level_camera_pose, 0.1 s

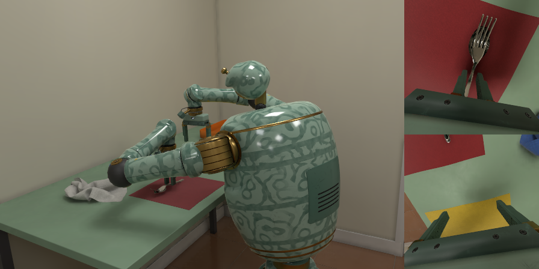R -42 419 1581, 1 100 0, -85 1 52, 110. L -153 522 1345, 0 100 -1, -85 1 52, 22. Base. Camera 548, -1 24 97, 100 5 0
R489605645501600500415501552110 L462630586500600499415501552022 B500500500

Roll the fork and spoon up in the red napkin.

L462628586500600499415501552026
